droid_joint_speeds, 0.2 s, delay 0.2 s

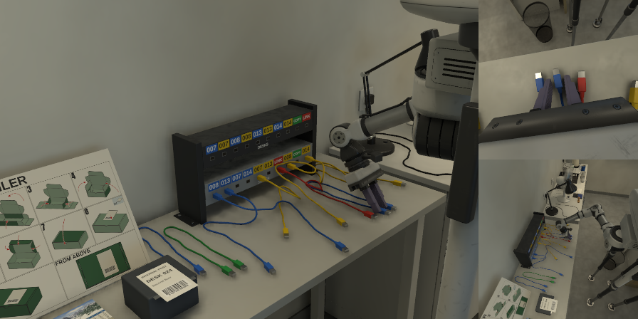R joints 76 90 -117 96 96 -97 -165, 545 -270 778, -57 -5 -82, -9 100 0, 24. Torso joints 666. Camera -183 848 1457, 71 -60 -38, -65 -76 -3

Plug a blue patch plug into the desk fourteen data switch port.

[0.00, 0.00, 0.00, 0.00, 0.00, 0.00, 0.00, 1.00, 0.000]
